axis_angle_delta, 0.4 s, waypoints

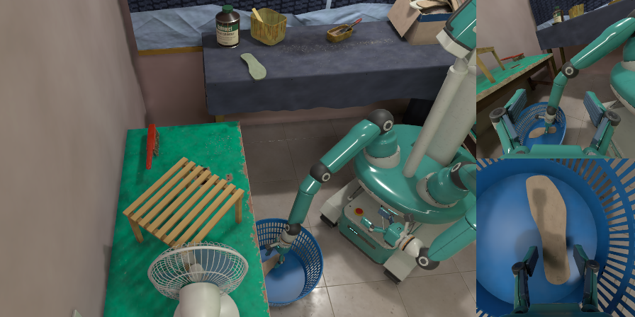R 624 -222 46, 42 -7 -91, -16 -99 1, 63. L 440 59 582, -5 -100 -7, -96 7 -27, 96. Camera 1303 364 1752, -42 -52 -74, -77 64 -1

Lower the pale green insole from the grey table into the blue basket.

right position: 0.2 -2.8 10.4; rotation: -0.14 0.25 -0.96 10.1
left position: 0.1 0.0 0.4
